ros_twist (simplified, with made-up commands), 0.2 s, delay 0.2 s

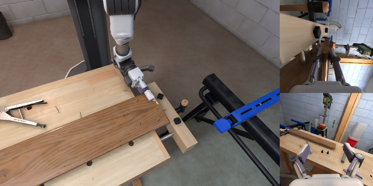R 603 -350 1150, 60 79 -7, 78 -57 25, 96. L 514 485 831, 73 66 -18, 15 11 98, 20. Camera 905 483 1388, -59 -6 -80, -16 99 5

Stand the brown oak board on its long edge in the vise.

right_twist: {linear: {x: 0.000, y: 0.000, z: 0.000}, angular: {x: 0.00, y: 0.00, z: 0.00}}
right_gripper: {position: 0.096}
left_twist: {linear: {x: -0.003, y: -0.001, z: 0.038}, angular: {x: -0.12, y: 0.22, z: 0.04}}
left_gripper: {position: 0.001}
